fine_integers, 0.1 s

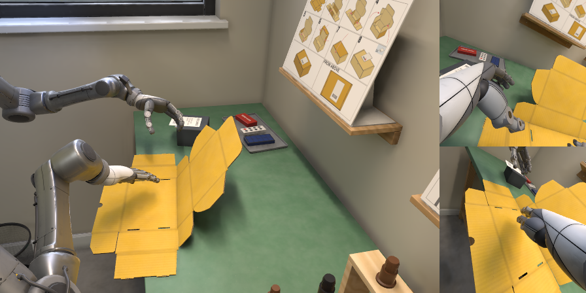R 444 26 845, 4 2 -100, 81 58 4, 36, tips 31 107 98, 29 155 104, 5 165 111, -19 157 105. L 619 272 931, 14 -84 -53, -98 -18 2, 84, tips 11 -1 133, 25 -101 135, 6 -101 135, -12 -101 131. Base. Camera 446 -803 1495, 28 82 -51, 95 -30 3
44442,2555,84504,14252,27726,523,3645,3122,10739,9756,2865,15541,10403,494,16466,11098,-1890,15654,10511,61892,27210,93095,17776,-14609,9615,8352,1050,-96,13349,2458,-10070,13519,625,-10065,13540,-1167,-10147,13150,0,0,0

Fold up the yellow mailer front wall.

45016,-305,86137,12186,28808,404,3757,3078,10691,9850,2865,15541,10405,498,16567,11006,-1904,15588,10574,59003,28112,92216,18400,-16179,9615,8303,1023,-94,13345,2479,-10019,13527,677,-10029,13489,-1165,-10162,13149,-1,-10,0
